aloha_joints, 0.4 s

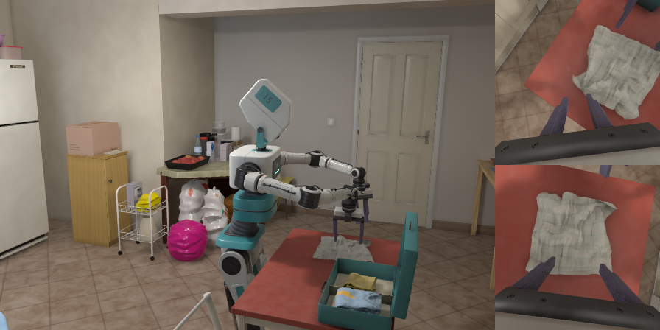R joints 80 17 -91 79 86 -74 -25, 508 -7 97, 2 19 -98, 100 -6 1, 110. L joints 82 43 -89 81 89 -72 -17, 571 227 120, 13 -18 -97, -80 -60 0, 45. Torso joints 388. Base. Camera 553 -2091 895, -25 95 -21, 97 26 0
[1.440, 0.756, -1.559, 1.406, 1.555, -1.262, -0.292, 0.35, 1.405, 0.299, -1.589, 1.385, 1.499, -1.292, -0.434, 0.86, 0.388, 0.000, 0.000, 0.000]

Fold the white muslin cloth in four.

[1.446, 0.631, -1.623, 1.306, 1.512, -1.261, -0.013, 0.30, 1.380, 0.216, -1.644, 1.321, 1.453, -1.324, -0.383, 0.86, 0.388, 0.000, 0.000, 0.000]
